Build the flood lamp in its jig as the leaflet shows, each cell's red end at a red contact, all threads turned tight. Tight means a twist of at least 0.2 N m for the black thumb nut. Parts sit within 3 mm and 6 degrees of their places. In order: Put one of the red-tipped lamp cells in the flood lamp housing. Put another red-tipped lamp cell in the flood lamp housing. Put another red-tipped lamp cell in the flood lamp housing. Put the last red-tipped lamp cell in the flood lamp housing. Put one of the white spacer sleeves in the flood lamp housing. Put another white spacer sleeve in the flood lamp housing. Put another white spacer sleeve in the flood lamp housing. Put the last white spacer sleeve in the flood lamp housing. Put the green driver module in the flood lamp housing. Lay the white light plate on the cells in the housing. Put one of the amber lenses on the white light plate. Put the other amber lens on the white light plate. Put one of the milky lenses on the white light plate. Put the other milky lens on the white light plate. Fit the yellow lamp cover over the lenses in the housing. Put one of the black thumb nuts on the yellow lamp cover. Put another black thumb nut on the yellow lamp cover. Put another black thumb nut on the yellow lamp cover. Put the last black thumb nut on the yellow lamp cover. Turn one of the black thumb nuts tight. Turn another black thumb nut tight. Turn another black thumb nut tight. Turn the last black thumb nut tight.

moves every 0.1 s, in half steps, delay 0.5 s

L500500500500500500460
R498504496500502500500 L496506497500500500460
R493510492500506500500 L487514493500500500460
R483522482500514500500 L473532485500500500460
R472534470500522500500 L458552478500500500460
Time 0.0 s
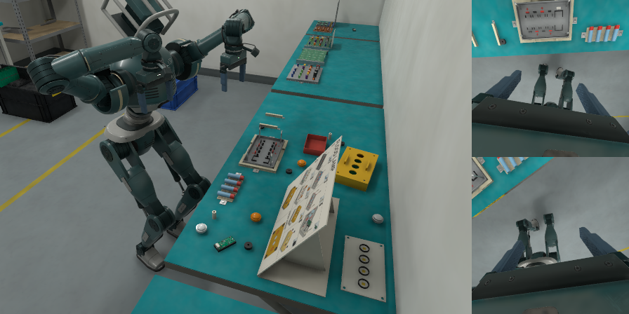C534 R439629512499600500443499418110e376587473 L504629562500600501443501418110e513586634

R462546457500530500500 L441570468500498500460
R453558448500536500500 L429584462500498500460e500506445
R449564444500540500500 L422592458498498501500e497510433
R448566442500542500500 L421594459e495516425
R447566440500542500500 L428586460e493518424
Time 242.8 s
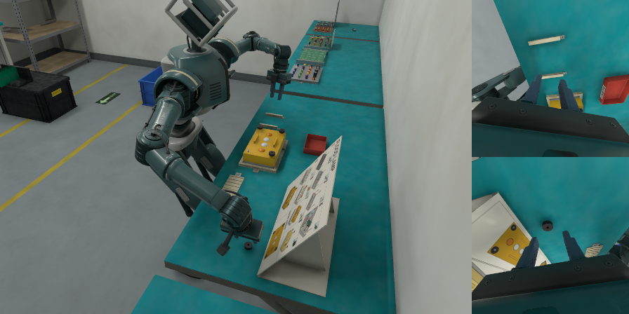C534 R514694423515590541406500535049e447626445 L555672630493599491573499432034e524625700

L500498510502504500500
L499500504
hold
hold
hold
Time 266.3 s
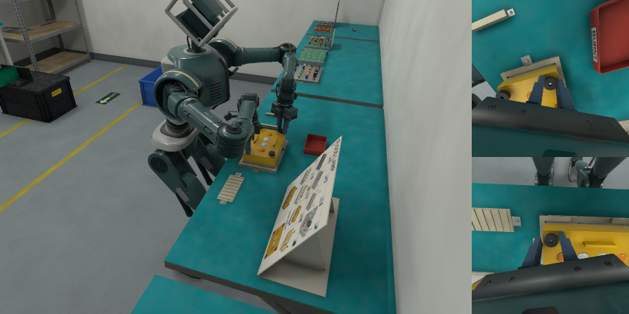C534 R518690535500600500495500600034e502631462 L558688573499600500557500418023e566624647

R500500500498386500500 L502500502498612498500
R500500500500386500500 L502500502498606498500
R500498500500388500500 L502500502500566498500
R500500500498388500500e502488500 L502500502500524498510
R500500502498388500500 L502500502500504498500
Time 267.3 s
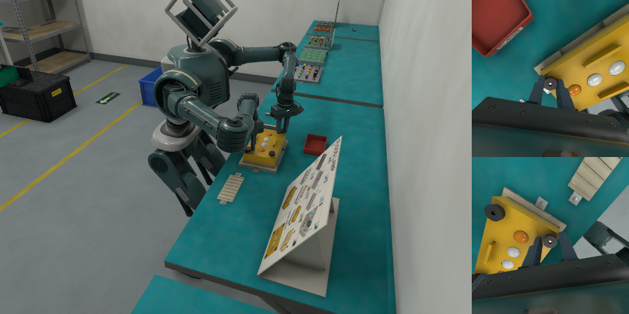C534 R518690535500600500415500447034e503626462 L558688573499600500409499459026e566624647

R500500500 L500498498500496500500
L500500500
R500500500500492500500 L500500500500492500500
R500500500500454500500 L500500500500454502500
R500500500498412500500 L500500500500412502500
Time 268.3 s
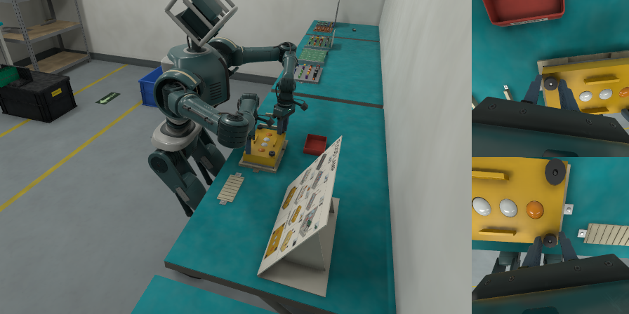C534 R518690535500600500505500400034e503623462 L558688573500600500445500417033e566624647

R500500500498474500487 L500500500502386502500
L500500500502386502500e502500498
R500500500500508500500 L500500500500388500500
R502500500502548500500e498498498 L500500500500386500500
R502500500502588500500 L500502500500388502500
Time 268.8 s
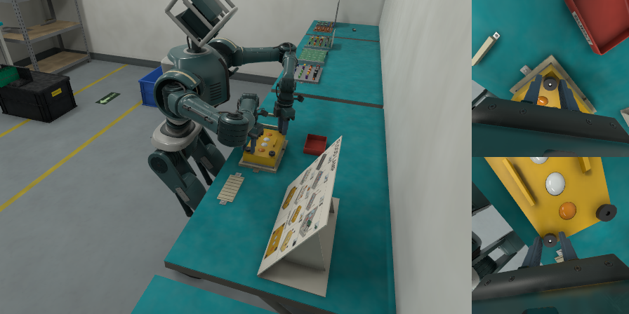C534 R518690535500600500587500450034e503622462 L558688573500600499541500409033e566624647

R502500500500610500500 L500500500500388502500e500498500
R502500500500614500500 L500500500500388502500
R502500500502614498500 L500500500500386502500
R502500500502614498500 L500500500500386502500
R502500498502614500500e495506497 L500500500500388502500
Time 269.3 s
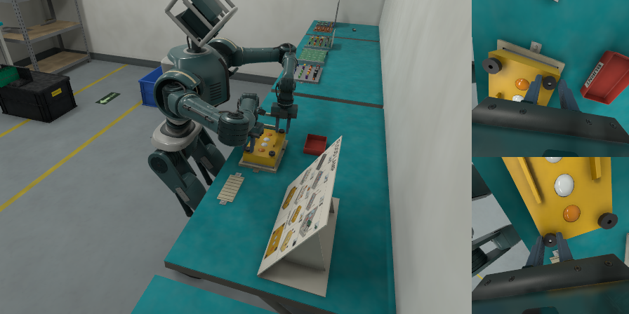C534 R518690535500600500586500448024e503622463 L558688573500600500600500491033e566625647

R502500498502612500500 L500500500500388502500
R502500498500612500500 L500500500502388502500e501498496
R502500498500614500500 L500500500502386502500
R502500498500612498500 L500500500500388502500
R502500498500614498500 L500500500500386502500
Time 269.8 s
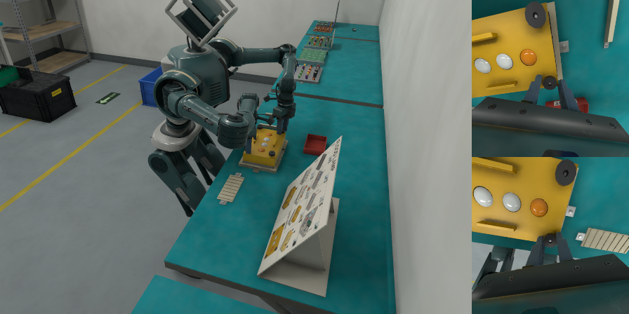C534 R518690536500600500500500400024e503624462 L558688573500600499558501581033e566626648

R502500498500614498500e500504500 L500500500500386502500
R502500498500614498500 L500500498500394502500
R502500498500614498500 L500500500500434500500
R502500498502612498500 L500500500500476500487
R500500498502614498500
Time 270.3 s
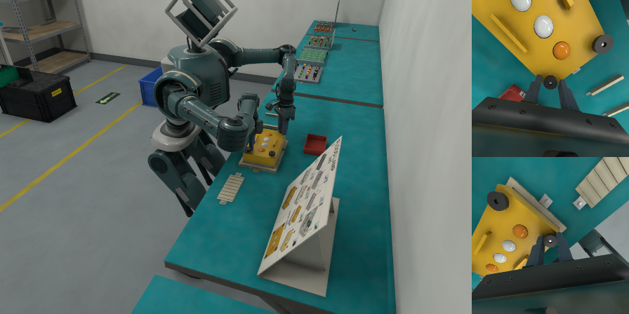C534 R518690536500600500414500449024e503626462 L558688573500600500460500591033e566627648

R500500498500614500500e497506497 L500500500500508500500
R500500498500612500500 L502502500500548500500
R500500498500612500500 L502502500500588498500
R500500498500614500500 L502502500500608498500
R500500498500614500500e497508497 L500502500500614498500e504490499
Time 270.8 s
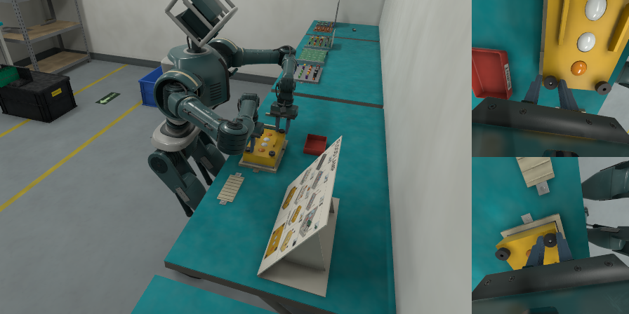C534 R518690536500600500413500549024e503629462 L558688573500600499409500542028e566628648

R500500498502612500500 L500502500500614498500
R500500498502612500500 L500502500500614498500
R500500498500612500500 L500502500500612498500
R500500498500606500500e500504502 L500502502500612498500
R500500498500568500500 L500502502500614498500
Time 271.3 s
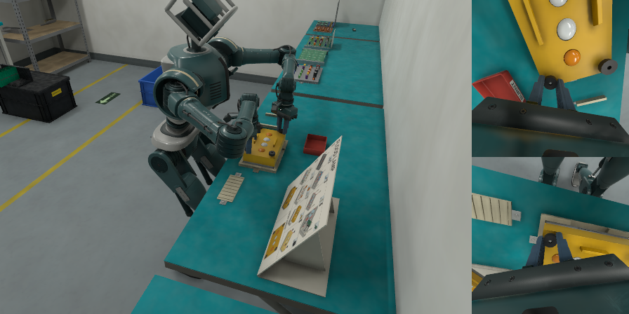C534 R518690536500600500499500600024e502632462 L558688573499600499444500583024e566627648

R500500498500526500510 L500502502500614498500e500494500
L500502502500614498500
R500500498500492500500 L500502502500614498500
R500500500498452500500 L500502502500614498500
R500500502498410500500 L502502502500612498500e500494502
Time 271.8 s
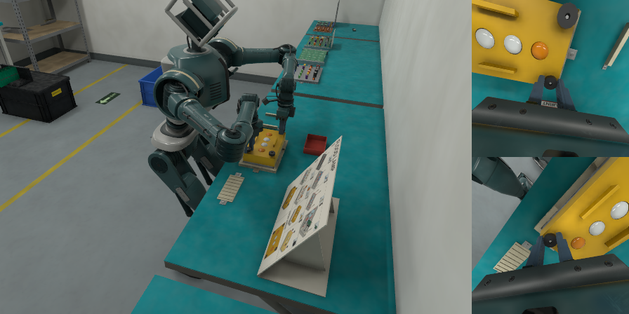C534 R518690536500600500584500554024e502635462 L558688573500600500543500590024e566626647

R500500502500390500500 L502502502500614498500
R500500502500388500500 L502502502500612498500
R500500500498388500500 L503502503499612496500
R500500500498386500500 L502502502499614496500
R500500500500388500500e500484498 L502502502500612498500e502492502
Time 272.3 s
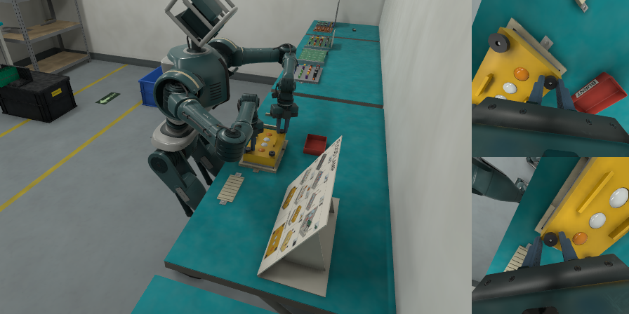C534 R518690535500600500583500555034e501634462 L558688573500600499600501508024e566625647

R500500500500388500500 L502502502500612498500
R500500500498388500500 L504502501500612498500
R500500500498386500500 L504502501500614498500
R502500502498388502500 L504502501497612497500
R502500500498388502500e502482500 L504502501497612497500e497492503
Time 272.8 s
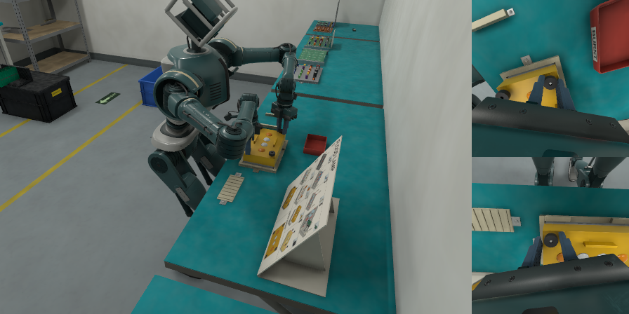C534 R518690535500600500495500600034e502632462 L558688573500600500557500418024e566625647

R502500500500388500500 L504502501500612498500
R500498500500386500500 L502502500500606498500
R500500500498386502500 L502502500500568498500
R500500502498386500500 L502500500500526498510
R500500500500386500500e500488502
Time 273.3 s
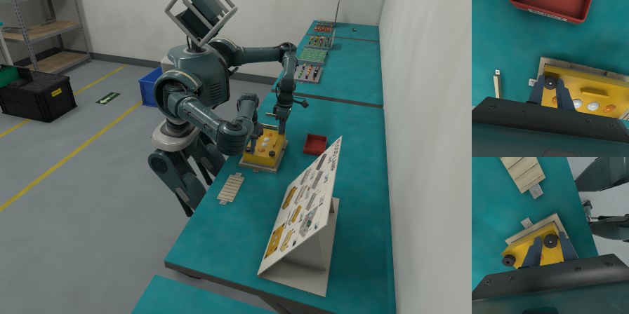C534 R518690535500600500411500546034e503629462 L558688573500600500458500409024e566624647

R500500500500386500500 L502500500500492500500
R500500500498388500500 L500502500500452500500
R500500500498396500500 L500502500500418500500
R500500500498434502500 L500500500500438500500
R500500500500476502500 L500498500500476500500
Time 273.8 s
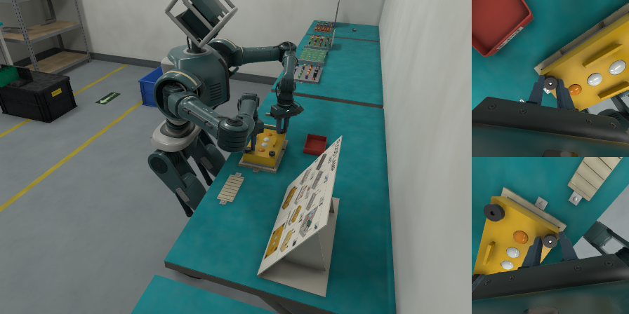C534 R518690535500600500415500447034e503626462 L558689573500600500409499459026e566623647

hold
hold
R500500500500454500500e500490500 L500500500500456502500
R500500500500408500500 L500500500500408502500e500500502
R500500500498390500500 L500500500500390502500
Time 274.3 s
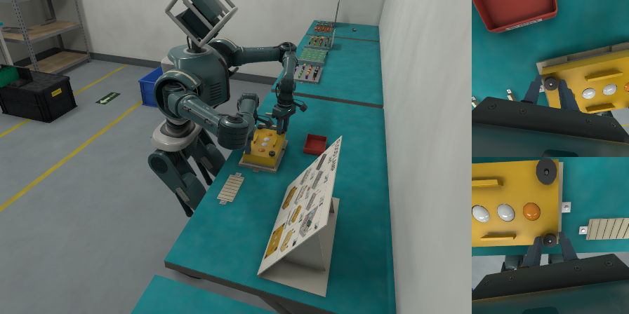C534 R518690535500600500490500401034e503624462 L558689573500600500432500427033e566624647

R500500500498388500500 L500500500500388502500
R500502500500386500500 L500502500500386502500
R502500500500394500500 L500500500500386502500e502500500
R500500500500434500500 L500500500500388502500
R500500500500476500487 L500500500500388500500
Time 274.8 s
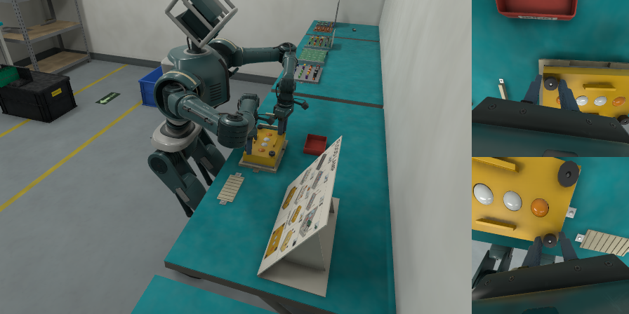C534 R518690535500600500524500403034e503623462 L558689573500600500461500408033e566624647

L500500500500386502500
R500500500500508500500 L500500500500386502500e502498498
R500500500500548498500 L500500500502388502500
R502500500500588498500 L500500500502388502500
R502500500500608500500e500504498 L500500500500388502500
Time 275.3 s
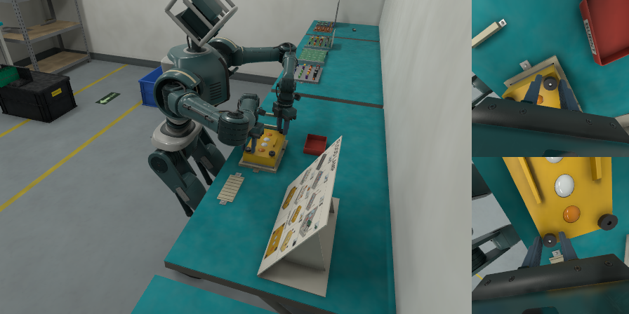C534 R518690535500600500591500459034e503621463 L558689573500600499559500420033e566624647

R502500500500614500496 L500500500500386502500e502500502
R502500500502614500500 L500500500500386502500
R502500500502614498500 L500500500500386500500
R502500498500614500500 L500502500500388502500
R502500498500612500500 L502500500500388502500
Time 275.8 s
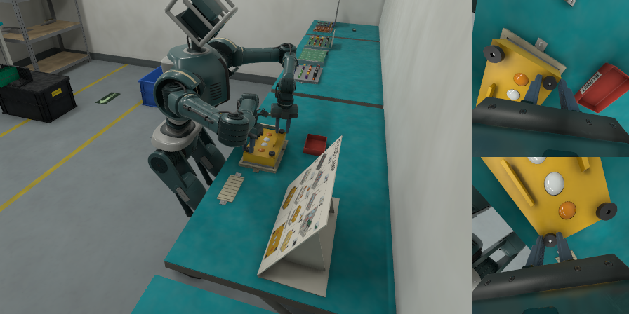C534 R518690536500600500574500433024e503622463 L558689573500600500599500511033e566625647

R502500498502612500500 L500500500502388502500
R500500498502612498500 L500500500502388502500
R500500498500614498500e500504500 L500500498500388502500e500500500
R500500498500614500500 L500500500500386502500
R500500498500612500500 L500500500500386502500
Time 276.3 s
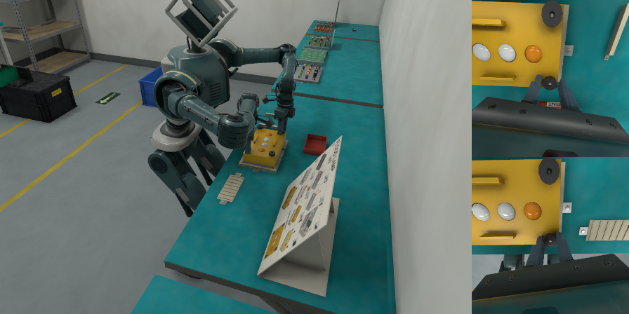C534 R518690536500600500479500402024e503624463 L558689573500600499540501591033e566626648

R500500498500614500500 L500500500500394502500
R500500498500614500500 L500500500500434500500
R500500498500612498500e500504500 L500500500502476500487
R500500498502612498500
R502500498502614498500 L500500498500508500500
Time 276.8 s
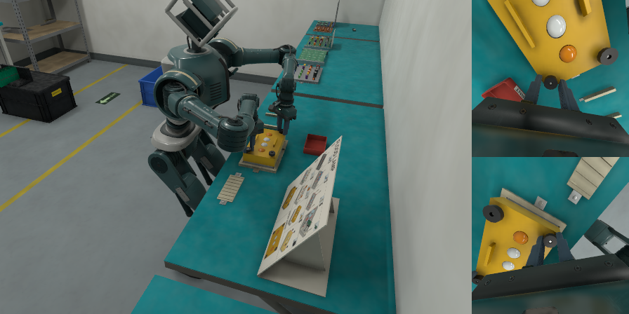C534 R518690536500600500405500468024e503627462 L558689573500600499442500581033e566627648

R500500498500614500500 L500500498498546500500e500492500
R500500498500612500500 L500500500498588498500
R500500498500614500500 L500500500500610498496
R502500498502614500500e495508497 L500500500500614498500
R502500498502612500500 L500500500500612498500
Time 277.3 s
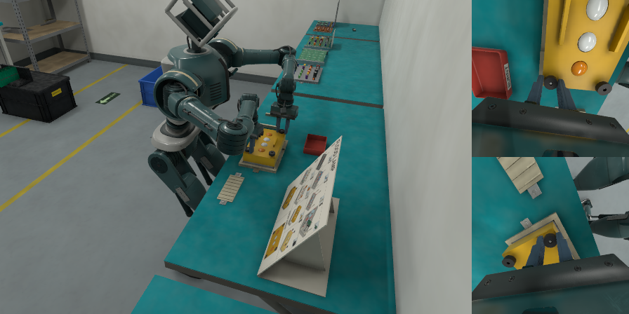C534 R518690536500600500424500566024e502629462 L558689573500600500409500542024e566628647

R502500498500614500500 L500500500500612498500
R502500498500612500500 L500500500500612498500
R502500498500604500500 L500500502500612498500e500494500
R502500498500566498500 L500500502500614498500
R502500498500526498510 L500500502500614498500
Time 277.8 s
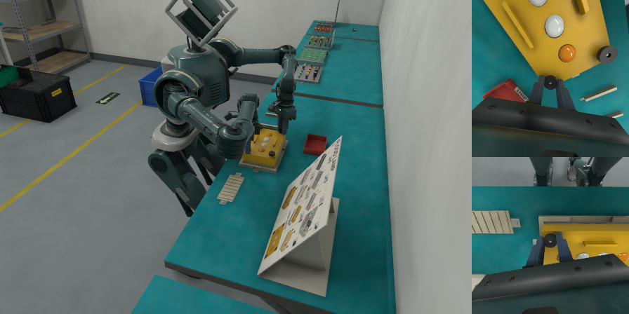C534 R518690536500600500519500598024e502632462 L558689573500600500462500593024e566627648

L500500502500614498500
R500500498500492500500 L501500504500612498500e500492500
R498500500498454500500e504488501 L501500504500612498500
R500498502498412500500 L503500503500614498500
R500498502500390500500 L503500503500612498500
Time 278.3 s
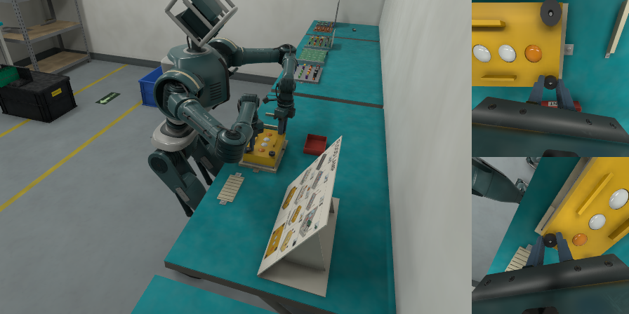C534 R518690536500600500589500546024e501636462 L558689573500600499561500579024e566626647

R500500500500388500500 L502500502500612498500
R500500500498388500500e504484501 L502500502499612496500
R500500500498386500500 L502500502499614496500e500494502
R500500502498386502500 L502500502499614496500
R500500500500388502500 L504500501499612496500
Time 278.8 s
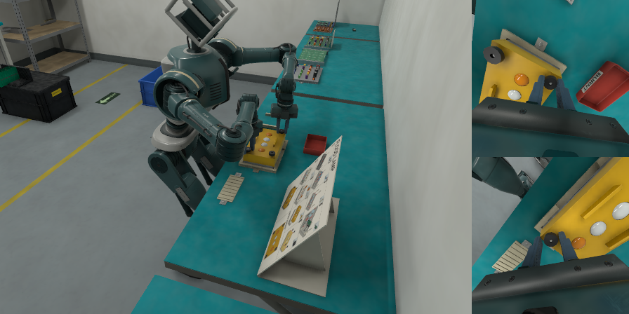C534 R518690535500600500571500571034e502634462 L558689573499600499599501487023e566625647

R500500500500388500500 L504500501500612498500
R500500500500388500500 L504500499500612498500e500492502
R500500502498386500500 L502500500498612498500
R502500500498386500500e502486500 L502500500498614498500
R500500500500388500500 L502500500498614498500
